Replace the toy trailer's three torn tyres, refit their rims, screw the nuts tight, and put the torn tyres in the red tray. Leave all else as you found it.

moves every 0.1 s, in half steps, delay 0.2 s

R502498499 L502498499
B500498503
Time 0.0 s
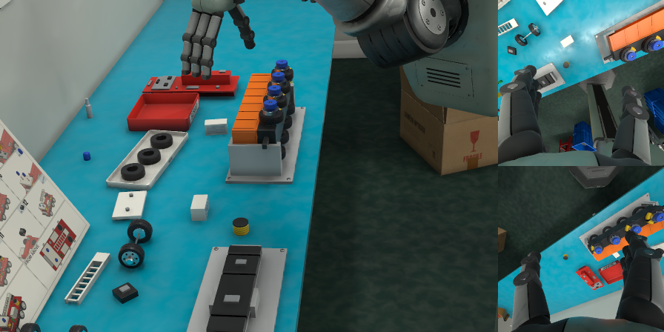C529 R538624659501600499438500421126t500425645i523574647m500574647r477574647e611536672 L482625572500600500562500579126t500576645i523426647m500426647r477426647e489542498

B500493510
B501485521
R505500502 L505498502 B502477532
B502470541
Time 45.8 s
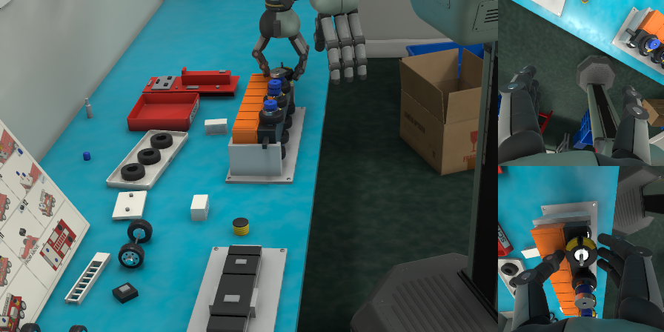C529 R508672663500600500599500486050t500465645i523533647m500533647r477532647e510570730 L530625560501600500476500597126t500576645i523426647m500426647r477426647e592542521

Rt500509498i500497499m500495499r500497499
Rt500515496i500494498m500491498r500495498
Rt500516495r500494498
Rt500517496i500493499m500488498r500493499
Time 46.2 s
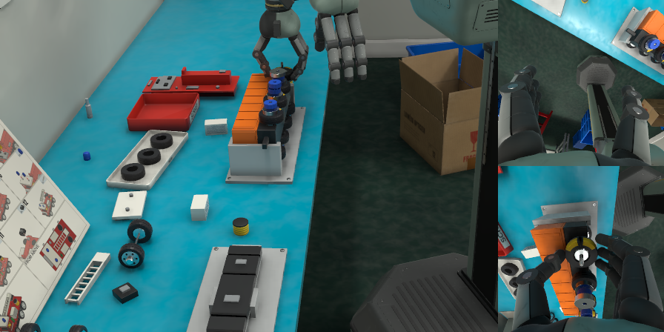C529 R508672663500600500599500485048t500468645i523529646m500533646r477528646e510570730 L529625560501600500476500597126t500576645i523426647m500426647r477426647e592542521

Rm500486498
R504498500500498500500m500485498
R504498500501468502500
R504496498501430502500t500515496m500487497e500488491
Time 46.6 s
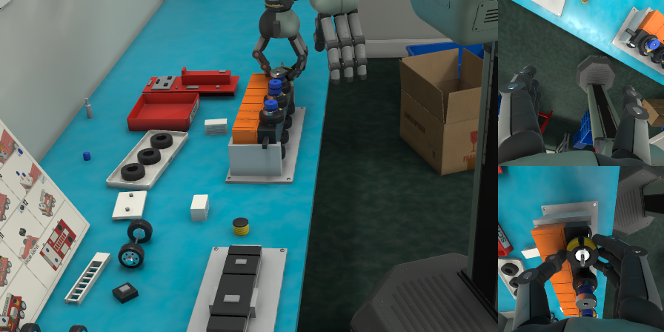C529 R508672663500600500599500486047t500469645i523525646m500534647r477525646e510570730 L530625560501600500476500597126t500576645i523426647m500426647r477426647e592542521

R504496498500410500500t500514497i500497500m500487498r500498500
R504496498500406500500t500513497i500498500m500488498
R504494498501406502500t500512497e503488492
R504494500501406502500r500499499
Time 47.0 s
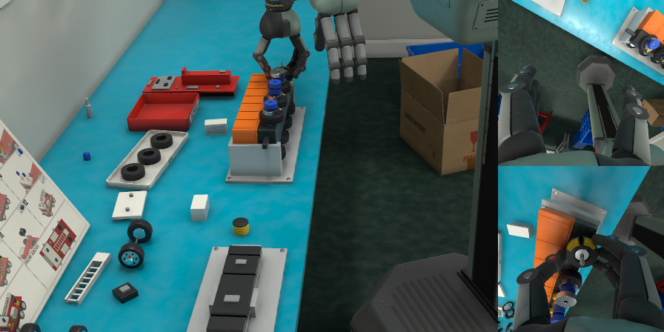C529 R508672663500600500590500544047t500469645i523525646m500534647r477525646e510568730 L529625560501600500476500597126t500576645i523426647m500426647r477426647e592541521

R504494500500406500500t500511497i500498499m500488498
R504494500500404500500t500510498m500489498e503490492
R504494500500404500500t500511498
R504494500501406502500t500512497m500488498r500498500
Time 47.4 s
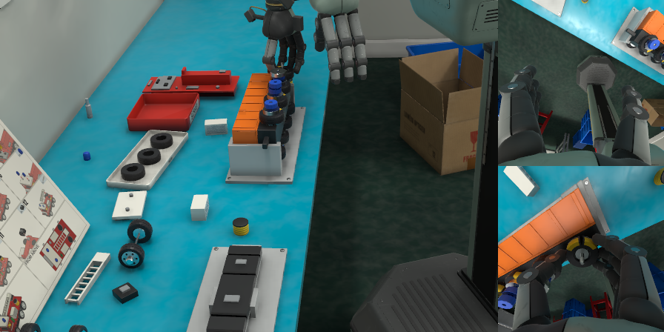C529 R508672663500600500539500592047t500469645i523526646m500534647r477525645e511566729 L529625560501600500476500597126t500576645i523426647m500426647r477426647e592542521

R504494500501406502500i500497499e503488492
R504494500500406500500
R504494500502408499500
R505494502500408500500e505486493
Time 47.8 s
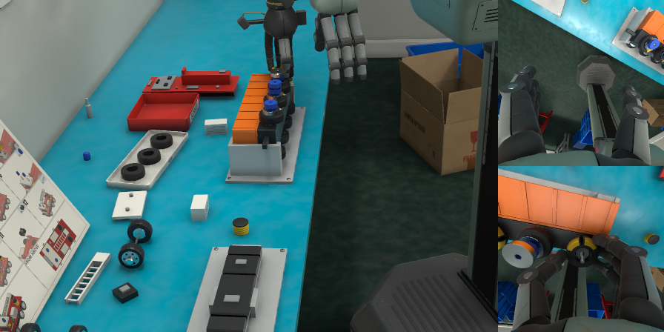C529 R509671663500600500471500596047t500469645i523526646m500534647r477526646e512563728 L530625560501600500476500597126t500576645i523426647m500426647r477426647e592541521

R504496503500436500500
R503496501500474500500
hold
hold
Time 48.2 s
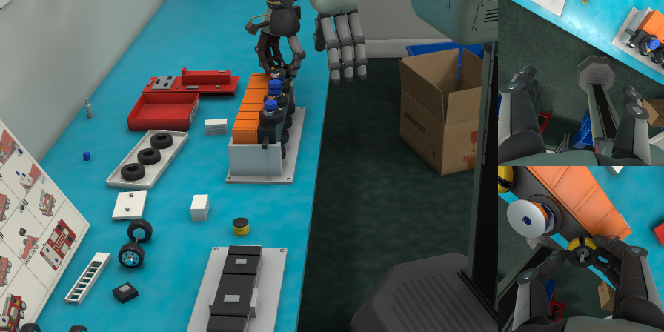C529 R509671663500600500431500573047t500470645i523526646m500534647r477526646e512561727 L530625560501600500476500597126t500576645i523426647m500426647r477426647e592542521

R502496499500538500500
R502494499500576500500
R502494499500588500500t500510498r500497499
R500494500498592501500
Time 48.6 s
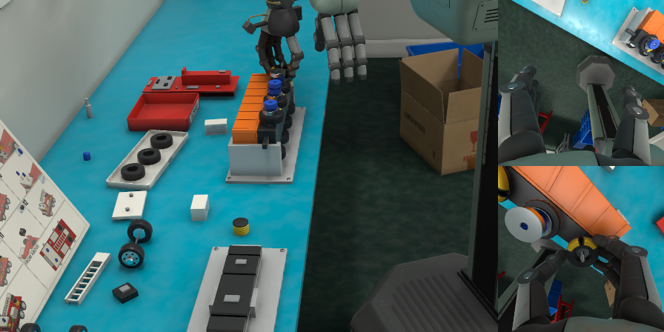C529 R509670663501600500454500589047t500470645i523526646m500534647r477526646e512562727 L530625560501600500476500597126t500576645i523426647m500426647r477426647e592542521

R500494500498592501500e499504503
R500494500500592500500
R500492500500592500500
R501494502500590500500
